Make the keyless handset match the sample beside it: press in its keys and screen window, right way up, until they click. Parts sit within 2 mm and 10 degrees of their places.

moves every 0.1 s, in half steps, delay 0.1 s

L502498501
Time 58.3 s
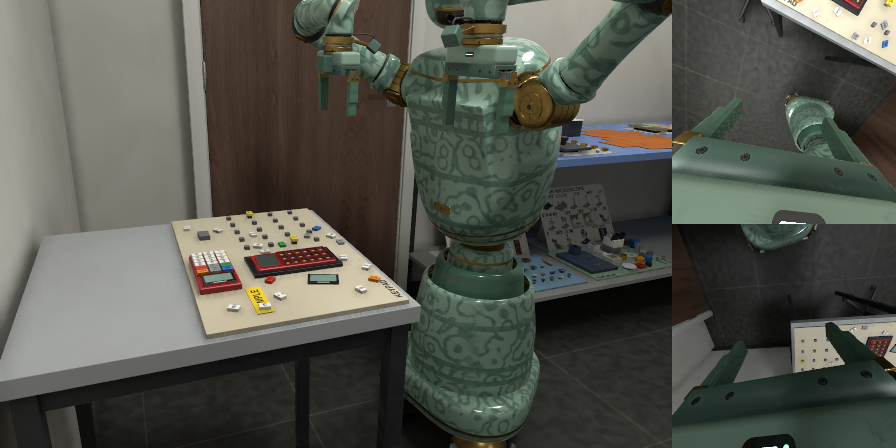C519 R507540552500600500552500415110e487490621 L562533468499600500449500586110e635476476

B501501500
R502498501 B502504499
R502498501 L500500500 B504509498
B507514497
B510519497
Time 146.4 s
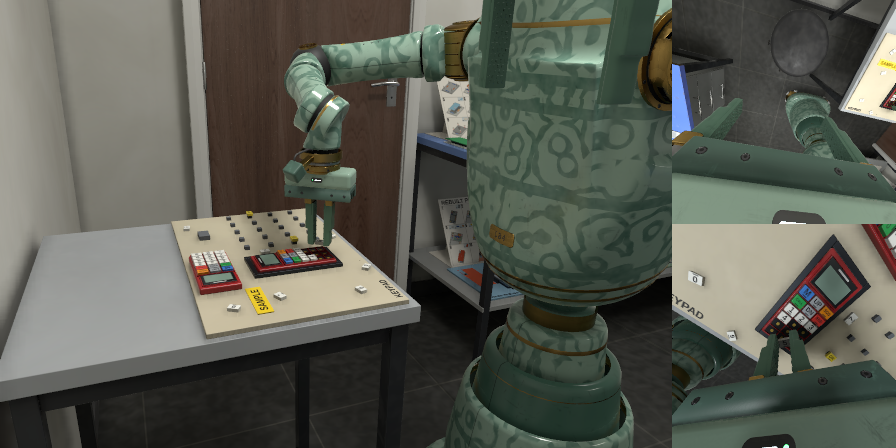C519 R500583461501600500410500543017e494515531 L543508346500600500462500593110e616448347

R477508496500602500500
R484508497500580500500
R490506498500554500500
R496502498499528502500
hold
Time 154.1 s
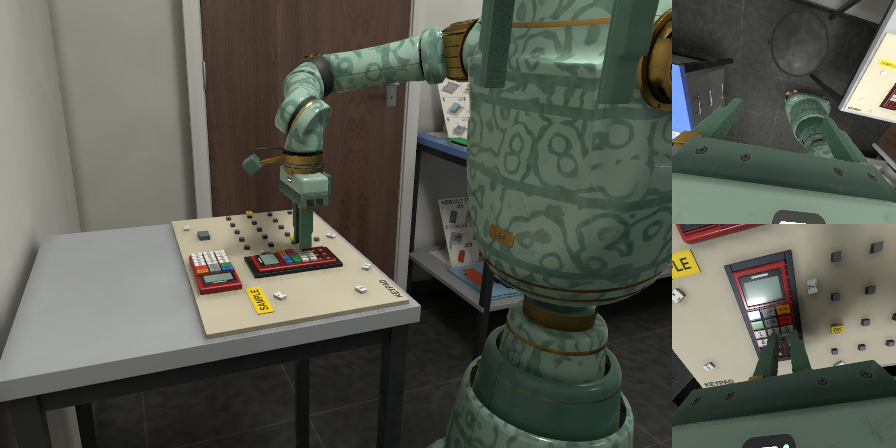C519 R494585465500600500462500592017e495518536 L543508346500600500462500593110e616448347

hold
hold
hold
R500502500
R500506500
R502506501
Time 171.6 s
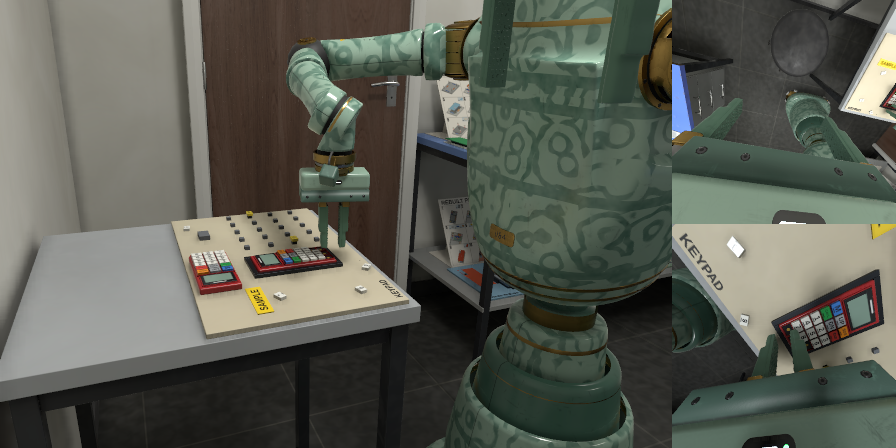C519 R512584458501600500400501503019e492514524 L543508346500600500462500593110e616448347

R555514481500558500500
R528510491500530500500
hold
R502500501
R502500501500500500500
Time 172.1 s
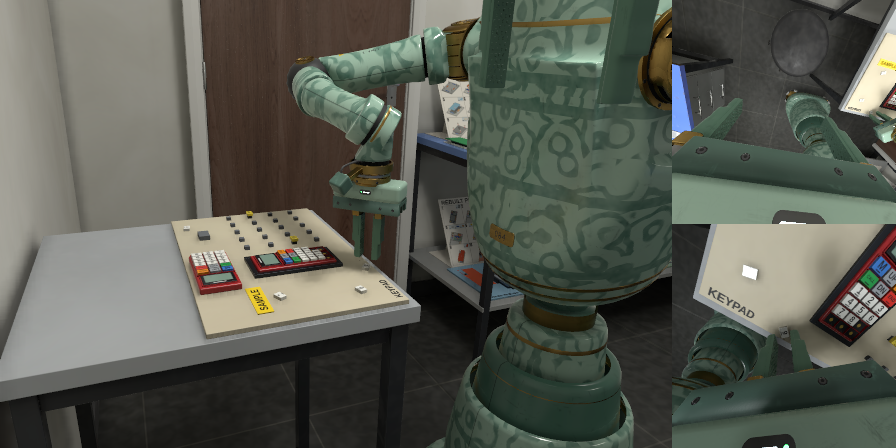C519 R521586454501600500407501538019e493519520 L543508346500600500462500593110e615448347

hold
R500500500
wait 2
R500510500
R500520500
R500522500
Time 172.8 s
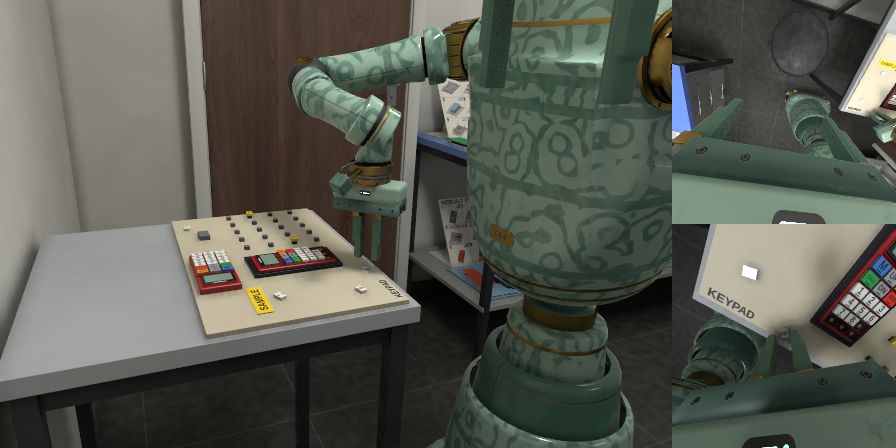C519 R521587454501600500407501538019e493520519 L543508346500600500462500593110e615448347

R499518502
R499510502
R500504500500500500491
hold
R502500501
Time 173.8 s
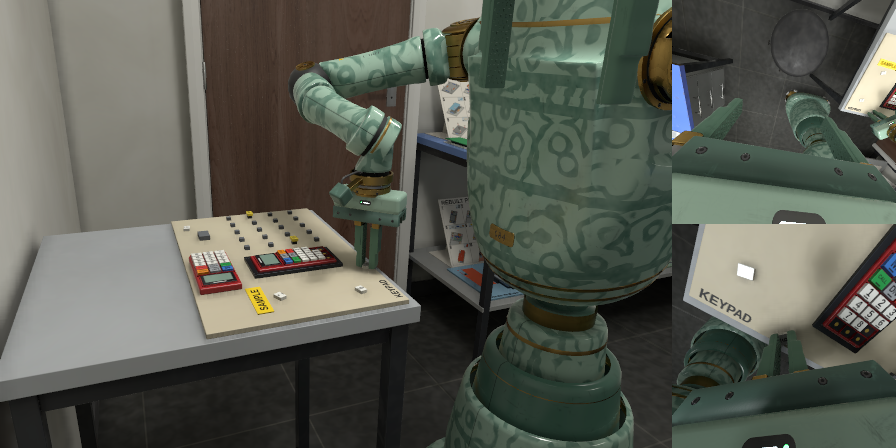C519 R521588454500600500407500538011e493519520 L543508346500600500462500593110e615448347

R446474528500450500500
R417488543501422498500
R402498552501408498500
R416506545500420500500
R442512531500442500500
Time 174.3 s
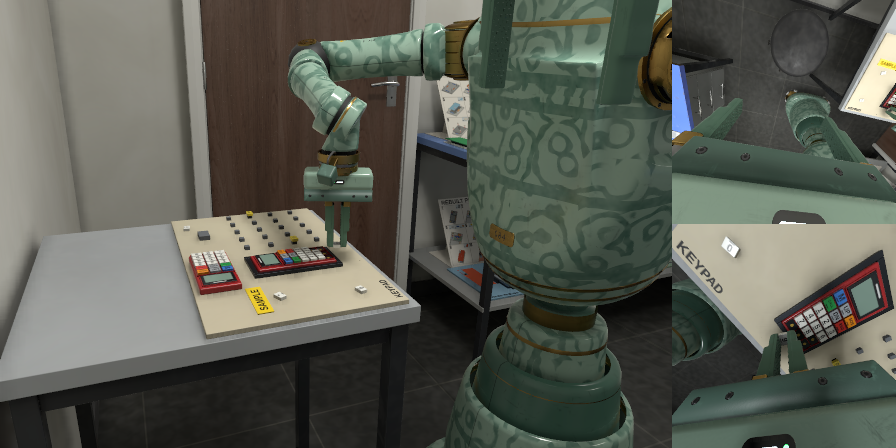C519 R503584464501600500402501481011e493509533 L543508346500600500462500593110e615448347

R471508515500468500500
R489502506
hold
hold
hold
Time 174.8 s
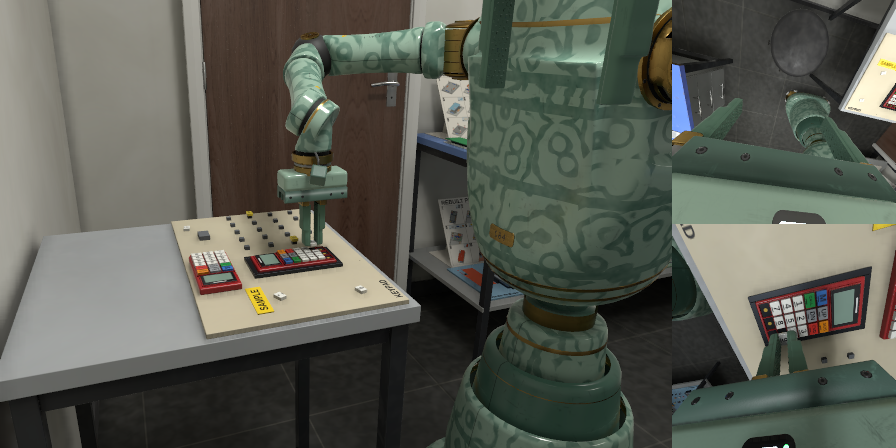C519 R498585467501600500407501462011e494508535 L543508346500600500462500593110e615448347

hold
hold
R503498499
hold
hold
R502500501
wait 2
R500502500500498500500
R501504498500496500500
R503506499500496500500
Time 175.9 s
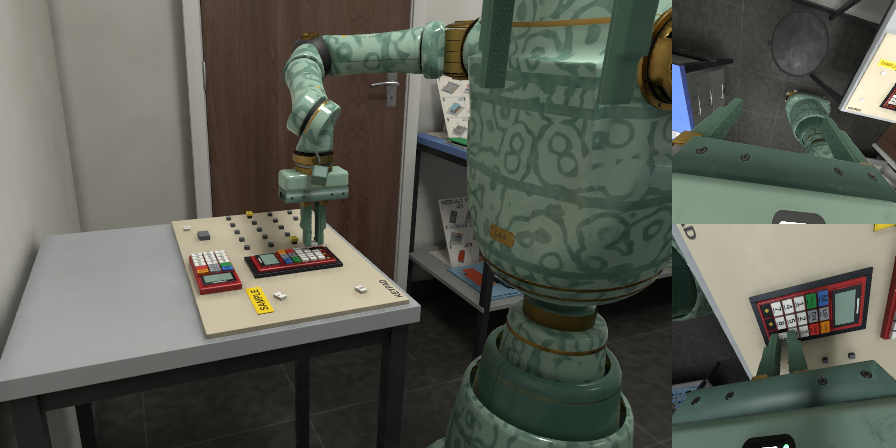C519 R498586466501600500408501462011e494508535 L543508346500600500462500593110e615448347

R502506501
R502506501
R500502500499500502505
R500500500
R500498500500500500500
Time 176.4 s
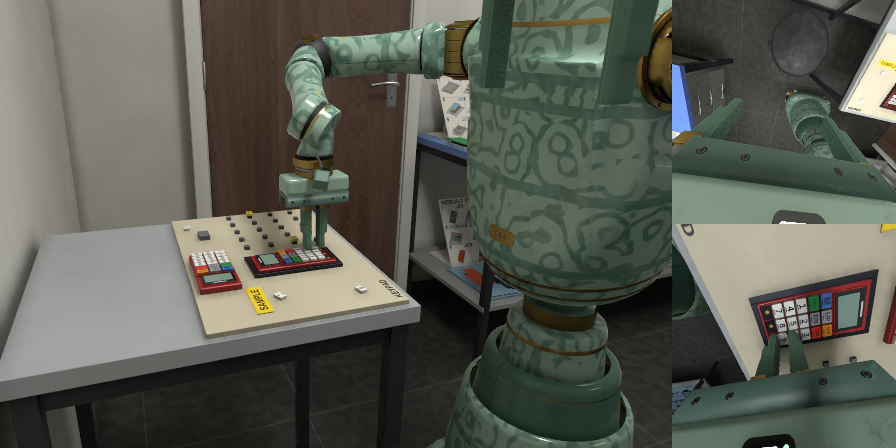C519 R498587466500600500408500460016e494509535 L543508346500600500462500593110e615448347

R502492501
R502486501501500498484
R499488502
R499494502500500500500
hold
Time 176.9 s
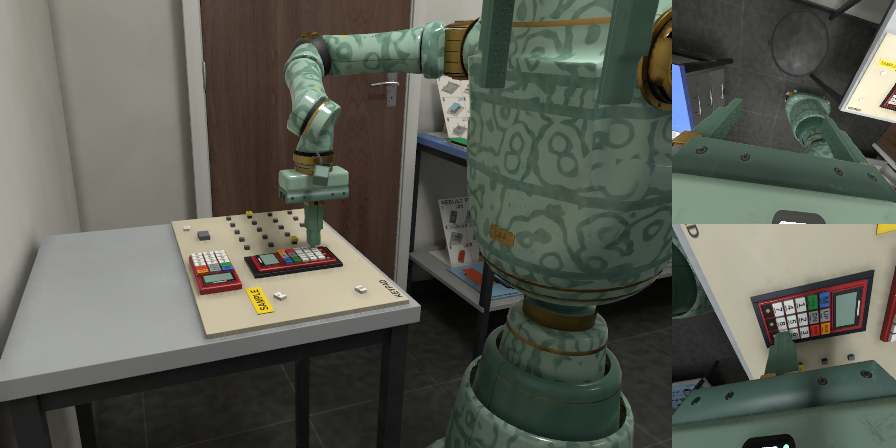C519 R498585466501600500408501460000e494508535 L543508346500600500462500593110e615448347

R502502501
R502510501
R502518501
R500522500
R500524500
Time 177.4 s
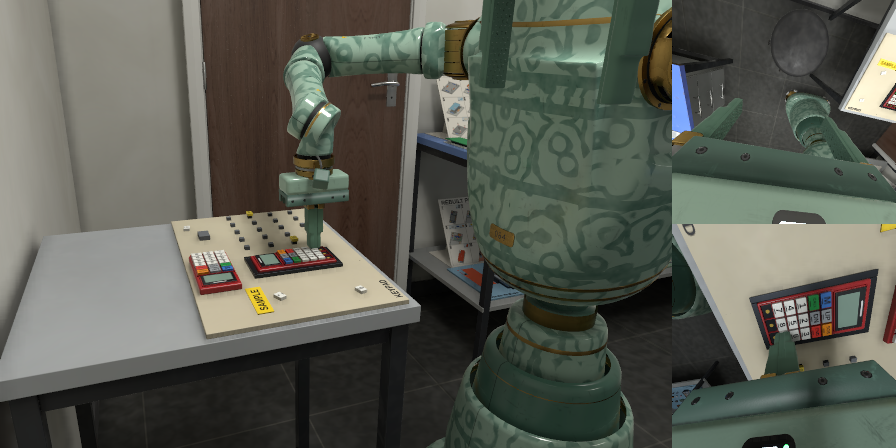C519 R498587466501600500408501460000e494509535 L543508346499600500462500593110e615448347

hold
R499524502
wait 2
R499526502
R499528502
hold
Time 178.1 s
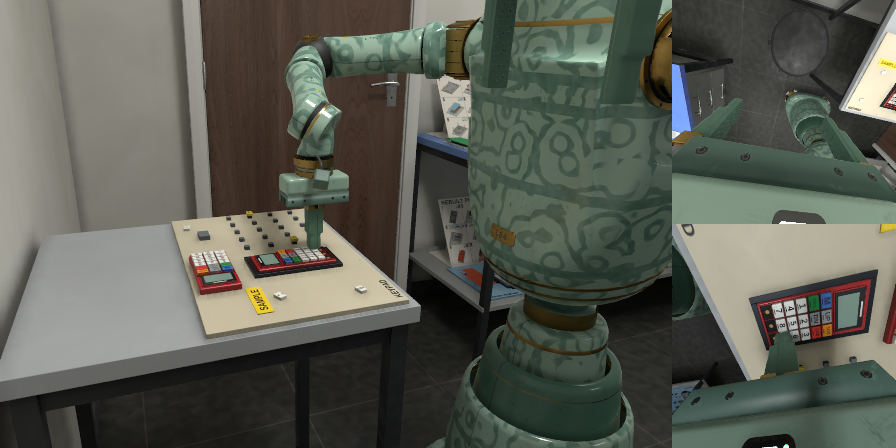C519 R498587466501600499408500460000e494509535 L544508346499600500462500593110e615448347

hold
R499508502
R499490502503500499526
R500474500
R502464501
R504474502
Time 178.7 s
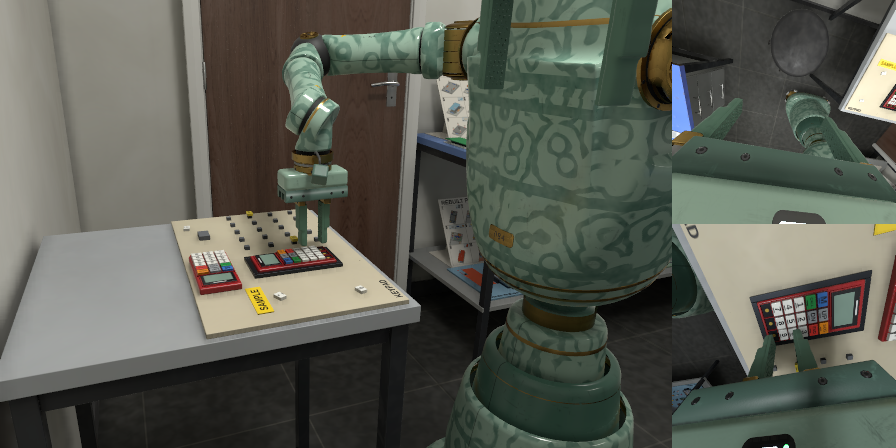C519 R498583466501600500408501460026e494506535 L543508346500600500462500593110e616448347

hold
hold
hold
hold
hold
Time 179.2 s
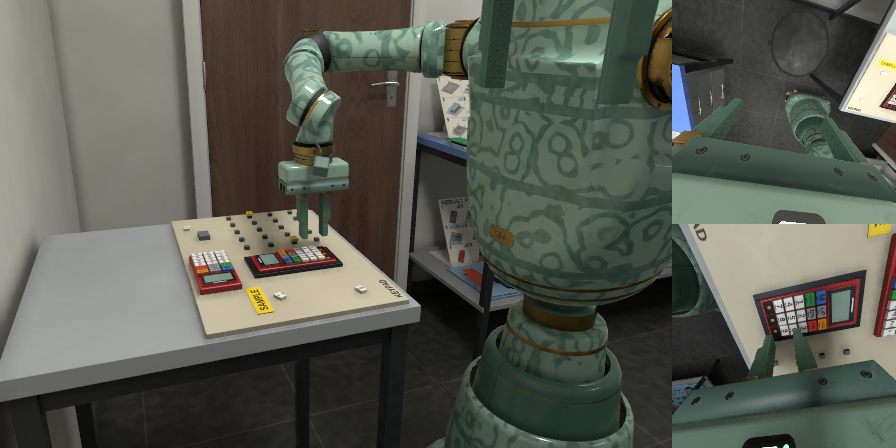C519 R498582467501600500408501460026e494506535 L543508346500600500462500593110e616448347

hold
R505506489498502499474
R510512478497504501500
R512514475499504502500
R511514476
R507514485
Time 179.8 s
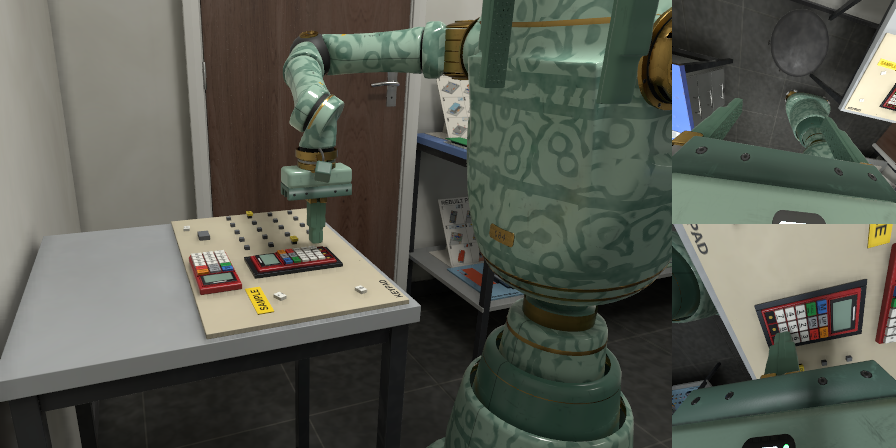C519 R500584462501600500407500462000e493508531 L543508346500600500462500593110e615448347

R502514495
R500510500
R500506500
R501502503
R499502506
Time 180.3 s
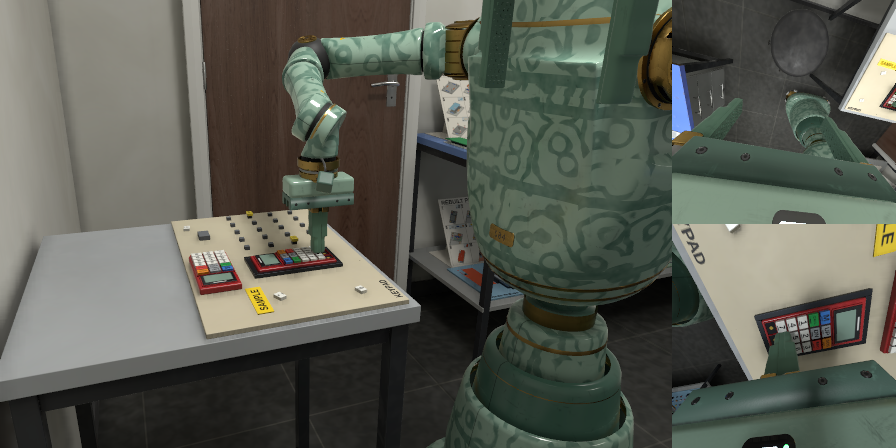C519 R500587461501600500407500462000e493510530 L543508346500600500462500593110e615448347

R499500508
R498500505
R498498504
hold
R502492501
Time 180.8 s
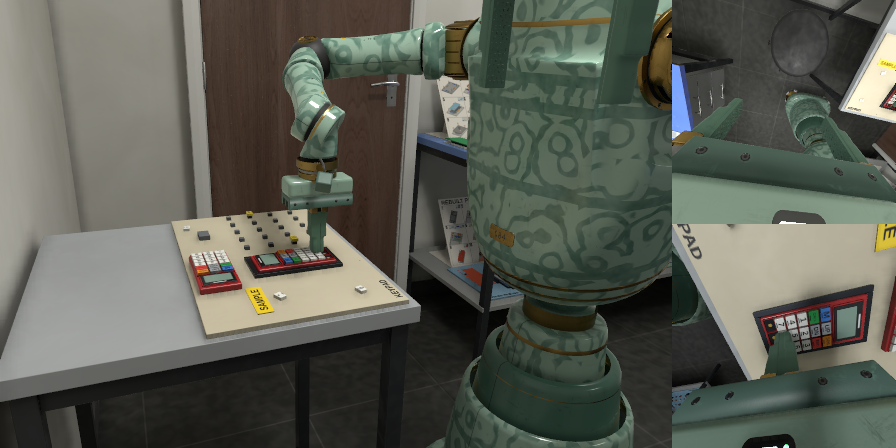C519 R500587462501600500407500462000e493509531 L543508346500600500462500593110e615448347

R502488501
R495488515
R489496530
R488508525
R495518511
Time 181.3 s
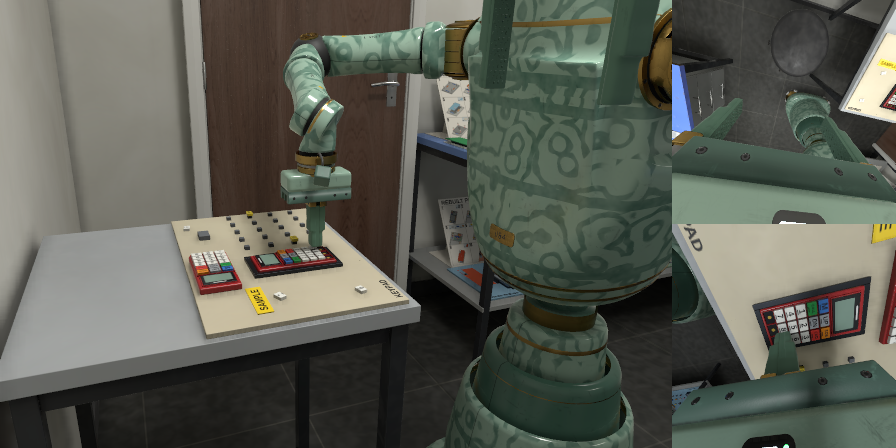C519 R498585466501600500407500462000e494508535 L543508346500600500462500593110e615448347

R500522500
R501522498
R500522500
hold
hold
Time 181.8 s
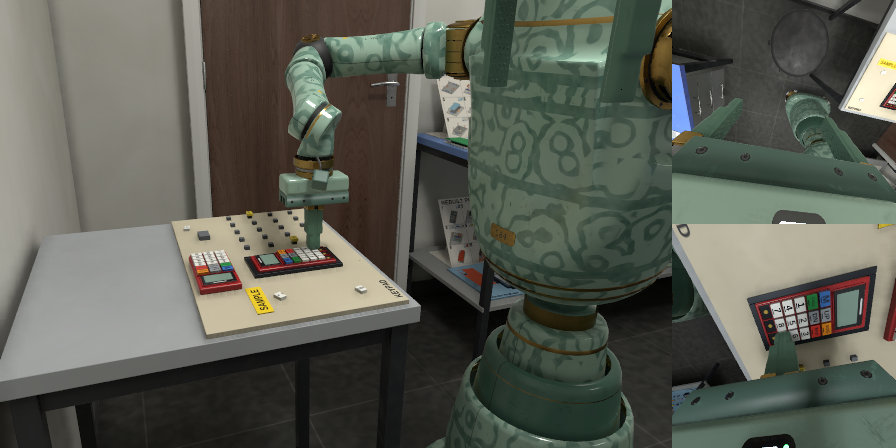C519 R498587467500600499407500462000e494509535 L543508346499600500462500593110e615448347

hold
R502502501
R502484496501504498524
R497476479501518498500
R490478454500534500500
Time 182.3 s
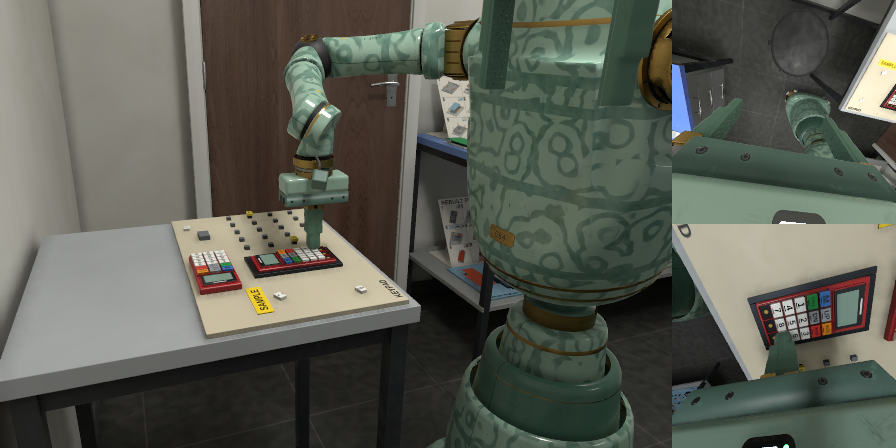C519 R498586466501600500406501465021e493508534 L543508346500600500462500593110e615448347

R485486427500556500500
R479492407500572500500
R477496397499582502500
R476500394499584502500
R478506400497580501500
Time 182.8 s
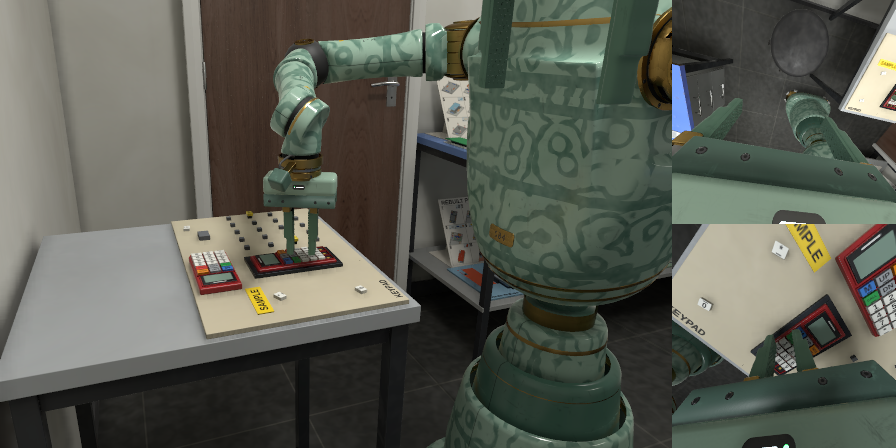C519 R492583445501600501402501522024e492513512 L543508346500600500462500593110e615448347

R479510407497574501500
R482512428499558502500
R489510451499538502500
R496506476499520502500
hold
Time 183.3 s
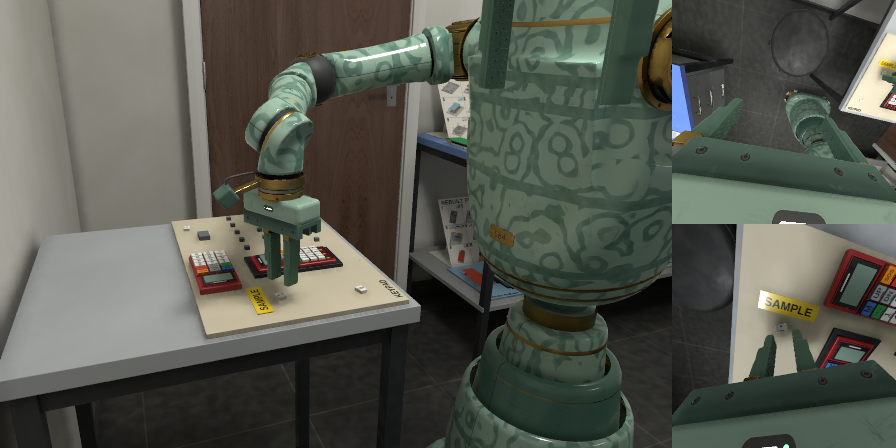C519 R488586426501600500426501567024e495518496 L543508346500600500462500593110e615448347

hold
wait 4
R499500502
hold
hold
hold
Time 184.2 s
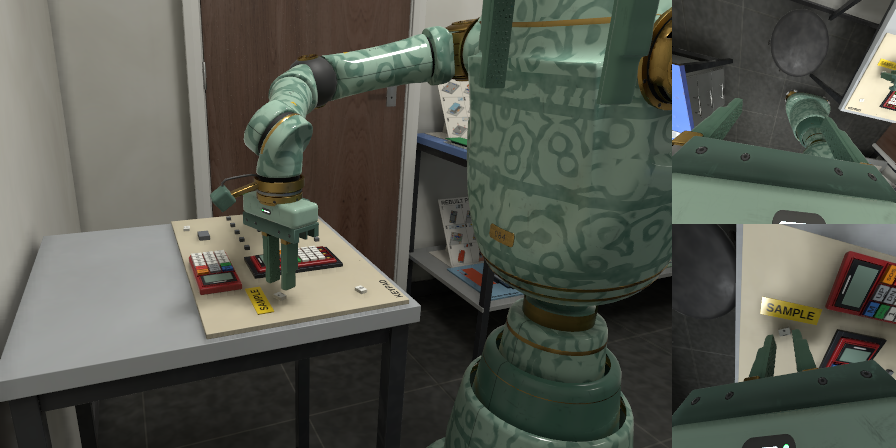C519 R488586426500600500427500568024e495518496 L543508346500600500462500593110e615448347

R497508501
R497520501
R500522500
R500518500
R500510500
R502504501500500500491
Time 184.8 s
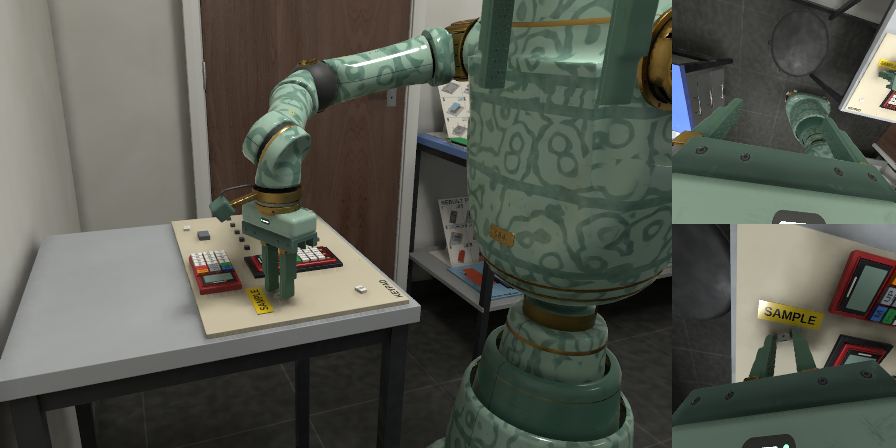C519 R487590426501600500427500568024e495520496 L543508346500600500462500593110e615448347

R502500501
hold
R500500500500500500497
R500496500
R502478501
R502462505
